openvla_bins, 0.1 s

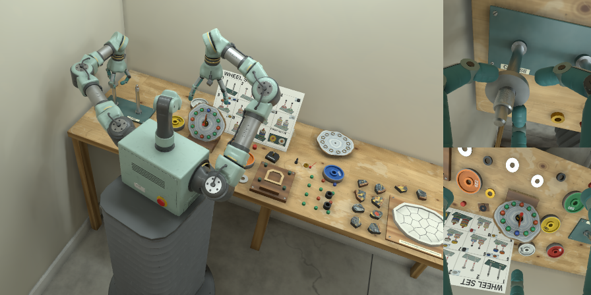R -50 -220 1663, -9 71 70, -83 -44 34, 142, tips 0 -82 147, 71 41 147, -71 41 147. L -532 -320 2059, -22 72 65, 92 -7 39, 47, tips 0 30 136, 30 -13 136, -30 -14 136. Base. Camera 1409, 10 -71 -70

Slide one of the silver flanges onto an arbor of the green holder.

128 128 128 128 128 128 255 128 128 128 128 128 128 128 128 128 128 132 132 125 122 133 58 128 128 128 128 128 128 128 128 128 128 128 128
